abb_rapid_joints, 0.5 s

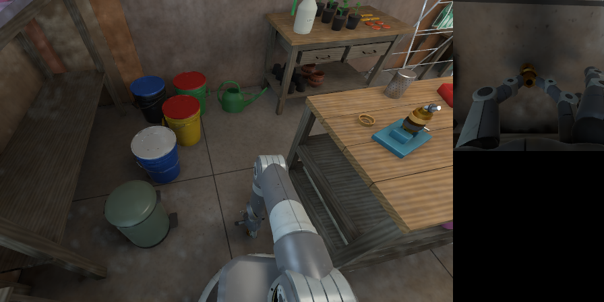R joints -7 100 0 79 -3 0 -5, 477 51 68, 1 0 -100, 97 26 1, 17, tips 0 -20 175, 30 111 167, 0 20 178, -30 111 168. Torso joints 459. Base. Head 4 50. Camera 17 162 1324, 64 4 -77, 7 -100 0
MoveAbsJ [-6.6,100.1,0.2,79.3,-3.5,0.3,-5.1], vmax, fine, tool0;
g_MoveTo 16.9;
Set_thumb [0.0,-19.8,174.7];
Set_index [30.3,111.4,167.3];
Set_middle [0.0,20.4,177.8];
Set_ring [-30.3,111.1,167.7];
Set_torso [458.7];
Set_base [0.0,0.0,0.0];
Set_head [4.0,50.1];

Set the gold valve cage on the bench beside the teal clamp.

MoveAbsJ [-4.5,94.2,1.5,86.0,-2.9,-0.3,-4.6], vmax, fine, tool0;
g_MoveTo 2.3;
Set_thumb [0.0,8.3,161.2];
Set_index [30.3,96.1,175.1];
Set_middle [0.0,-24.8,151.7];
Set_ring [-30.3,98.5,174.8];
Set_base [-0.1,0.0,0.0];
